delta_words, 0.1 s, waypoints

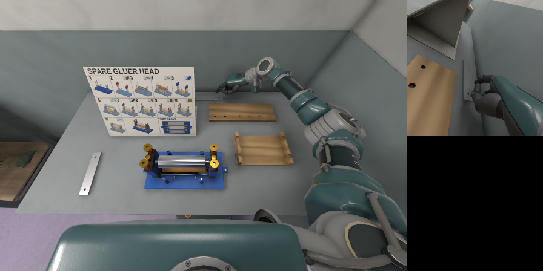R 131 512 552, -13 98 13, -92 -17 35, 0, tips 32 78 95, 29 109 121, 5 40 64, -10 38 59, -22 37 55. Base. Head 0 60. Camera 554, 0 86 50, 100 0 0

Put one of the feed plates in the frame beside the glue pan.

R left 8 up 10 near 11 tipnear 5 cw 7 tipright 2t501499500m500500500r500500500l500500500 B500500500 E496499
